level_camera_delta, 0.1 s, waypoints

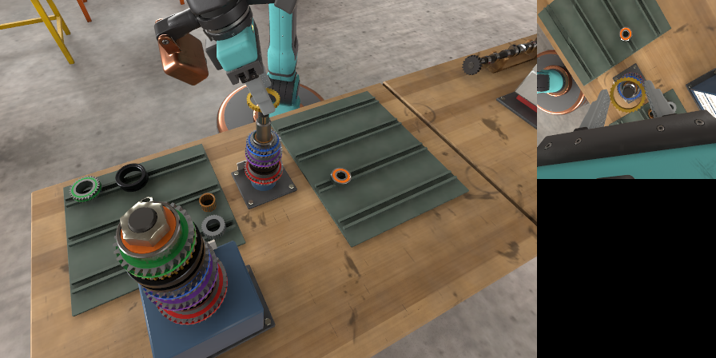R -2 305 388, 37 93 4, 9 0 -100, 55. Camera 559, 1 82 58, 100 -1 0

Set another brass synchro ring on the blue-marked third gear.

R500515500500500500495
